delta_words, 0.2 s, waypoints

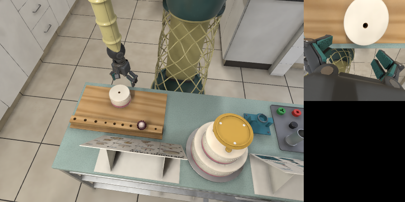R -156 866 690, 7 100 1, -90 5 44, 112. Camera 991, 0 84 54, 100 1 0

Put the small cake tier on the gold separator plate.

R left 7 down 22 away 4 tipaway 4 ccw 2 tipleft 2
